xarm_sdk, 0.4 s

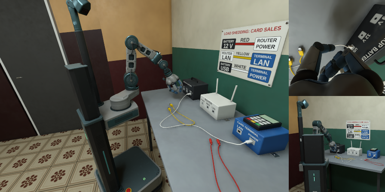R 533 -141 86, 34 -31 -89, 58 -67 46, 13, tips 0 -20 158, -23 0 97, 0 12 158, 15 0 128. Base. Camera -264 -824 497, 51 77 -39, 81 -58 -10
arm.set_servo_cartesian([532.9, -140.5, 86.1, 152.7, -3.0, 42.5])
arm.set_gripper_position(70)
arm.move_thumb(0.0, -20.4, 158.0)
arm.move_index(-22.6, 0.0, 96.7)
arm.move_middle(0.0, 11.9, 157.6)
arm.move_ring(15.3, 0.0, 128.1)
base.move(0.0, 0.0, 0.0)

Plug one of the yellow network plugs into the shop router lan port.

arm.set_servo_cartesian([496.1, -153.7, 77.9, 173.4, -12.4, 57.5])
arm.move_thumb(0.0, -21.3, 158.6)
arm.move_index(-23.4, 0.0, 98.7)
arm.move_middle(0.0, 11.7, 157.5)
arm.move_ring(18.4, 0.0, 125.1)
base.move(-0.1, 0.0, 0.0)
